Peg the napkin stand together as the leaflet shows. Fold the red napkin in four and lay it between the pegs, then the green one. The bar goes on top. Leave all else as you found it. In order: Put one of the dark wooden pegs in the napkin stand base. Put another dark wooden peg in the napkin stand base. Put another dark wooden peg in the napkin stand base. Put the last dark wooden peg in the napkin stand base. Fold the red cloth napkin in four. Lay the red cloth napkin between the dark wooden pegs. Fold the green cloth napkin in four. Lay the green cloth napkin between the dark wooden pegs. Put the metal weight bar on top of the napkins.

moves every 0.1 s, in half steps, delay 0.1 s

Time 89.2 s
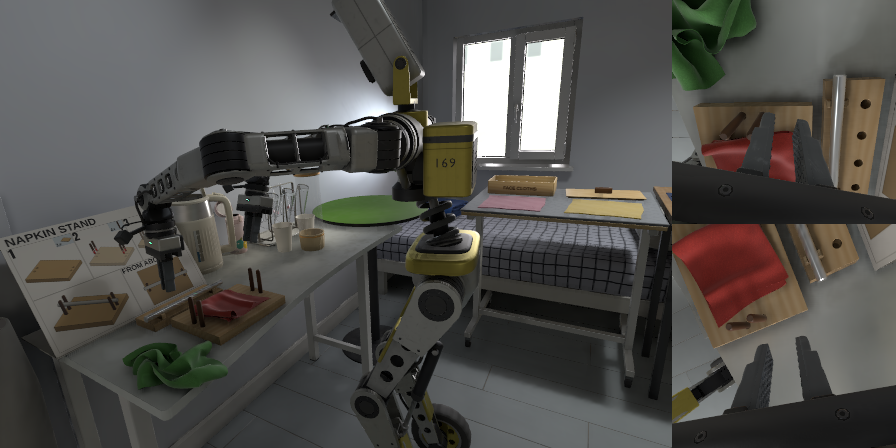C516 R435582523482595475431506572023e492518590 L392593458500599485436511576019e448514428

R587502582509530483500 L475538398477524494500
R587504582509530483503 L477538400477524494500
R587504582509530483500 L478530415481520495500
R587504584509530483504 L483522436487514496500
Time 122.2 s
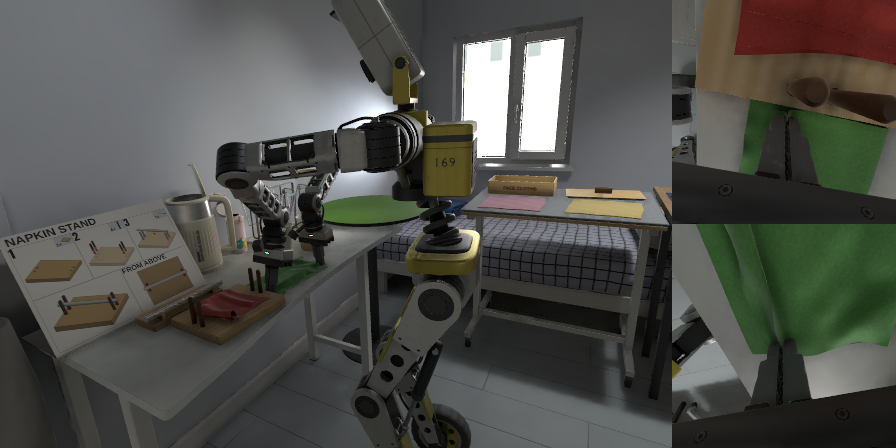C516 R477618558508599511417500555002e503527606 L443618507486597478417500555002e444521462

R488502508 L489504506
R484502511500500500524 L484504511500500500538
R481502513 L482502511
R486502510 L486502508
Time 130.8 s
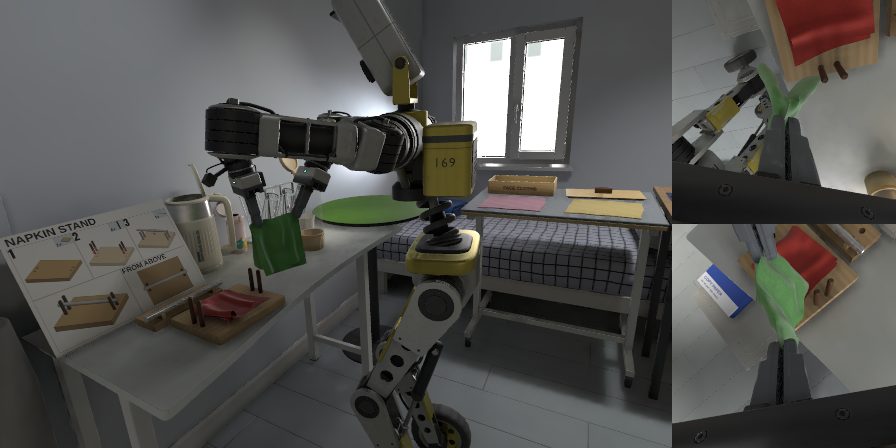C516 R466561496459584465443506582002e491511586 L446562481517598504444506582002e461504408

R488536429488454498500 L510536398491460494500
R490552431487460496500 L509552404489466492500
R491570435487468492500 L507570416488474488500
R492578442490476490500 L504576430490482486500
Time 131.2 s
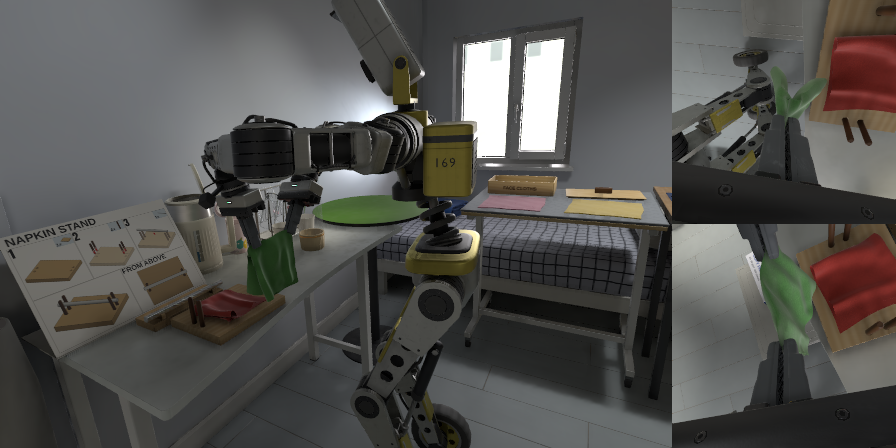C516 R464571480476581447420515558002e489522579 L448571459521598503423515562002e474512396

R495568457492482490500 L503566446492488488500
R497548469493488493500 L503546462493492493500
R498524486496494497500 L502524480
R501508496 L501508494498498500500
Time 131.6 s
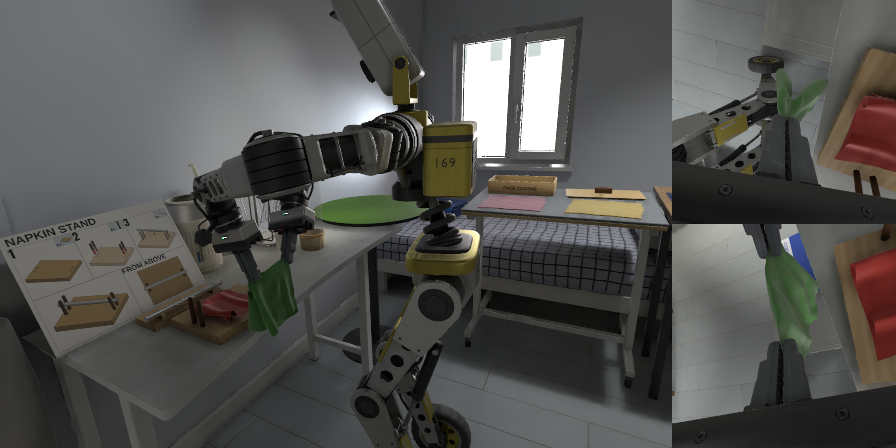C516 R462583471488579440415523547002e489531573 L448584449529596500420525554002e476515394

hold
L500498502
hold
hold
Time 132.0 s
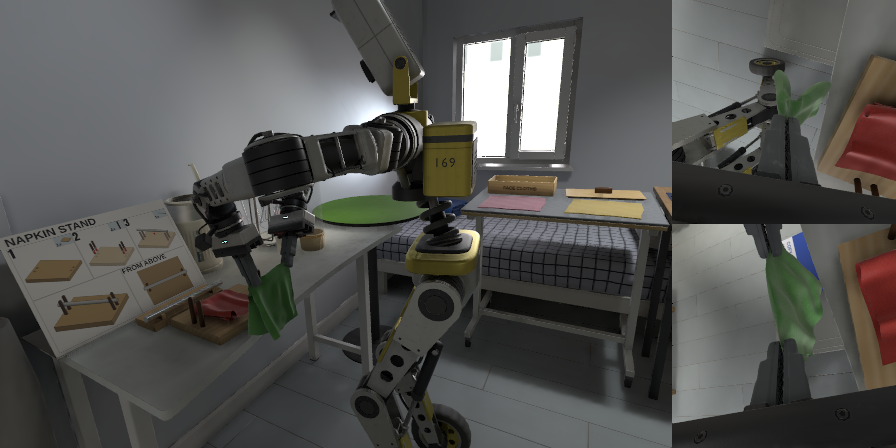C516 R462584471488579440415523547002e489531573 L448584448529596499419525554002e476515394

hold
L500500502
hold
hold
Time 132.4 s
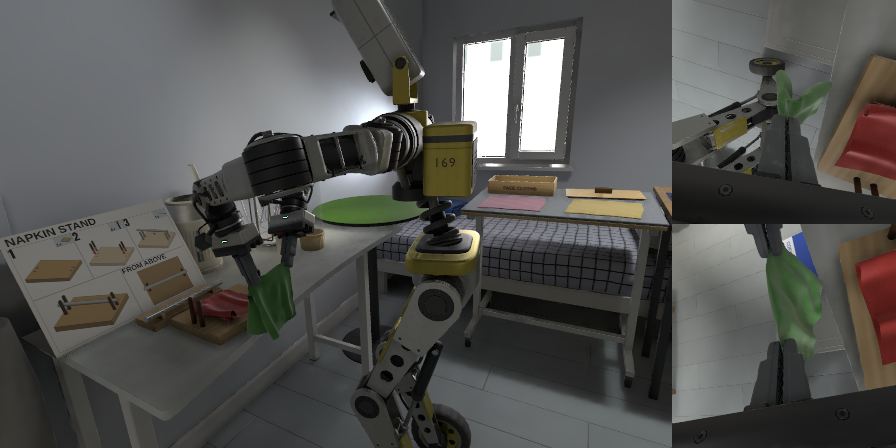C516 R462584471488579440415523547002e489531573 L448584449529596499419525554002e476515394

hold
hold
hold
hold
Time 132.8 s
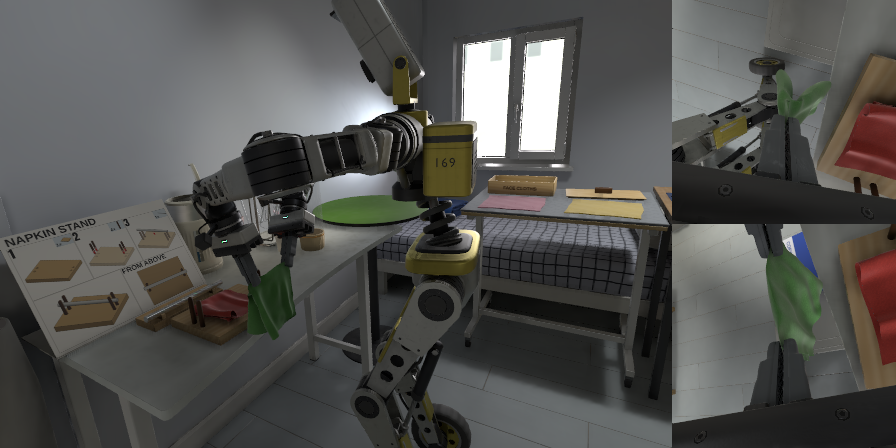C516 R462584471488579440415523547002e489531573 L448584449529596499419525554002e476515394

hold
hold
R498524502498498498500 L498522502500500498500
R493546505499498496500 L491546505499500496500
R470548521499498496500 L468550521e452494540
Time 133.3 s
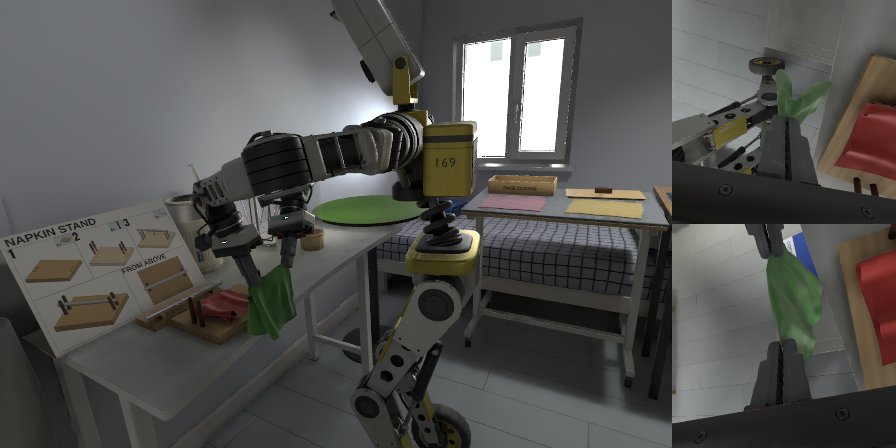C516 R462587471490579439415524546002e489535573 L448588449530595499420526554002e473515396

R445540537 L443540537
R427530548 L427526546
R422520551502502502500 L422520551502500502500
R418516551505502507500 L418518553505500507500
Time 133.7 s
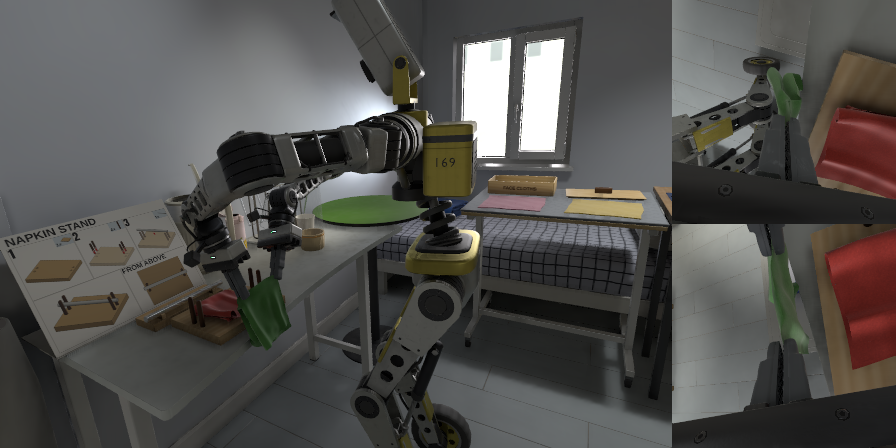C516 R450595480491579439415526546002e491539574 L435595457531595499420527554002e459514409

R418518553506504511500 L418520553508500514500e457506559
R420520551508504514500 L418520551509500516500
R423520547508504514500 L423518547508498514500
R428518542505504509500 L429518544505498509500
